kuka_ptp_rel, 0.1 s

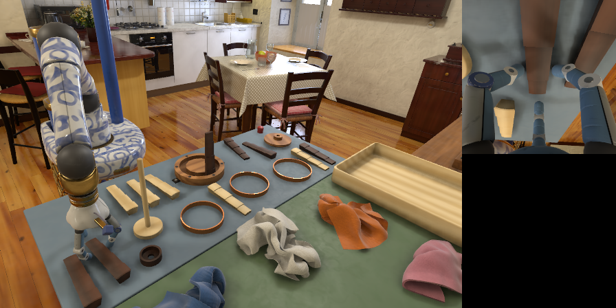R joints 20 42 2 91 -4 49 96, 536 -163 18, -4 -1 -100, -36 -93 3, 64, tips 0 -33 147, 26 16 149, -50 29 146. Torso joints 482. Base. Camera 1155 -274 598, -65 59 -49, 66 75 4

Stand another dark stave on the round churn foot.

PTP_REL {A1 0.00, A2 -0.05, A3 0.00, A4 0.06, A5 0.00, A6 -0.02, A7 0.00}
GRIP(53.9)
SET_index({index_x -2.5, index_y -1.5, index_z -1.6})
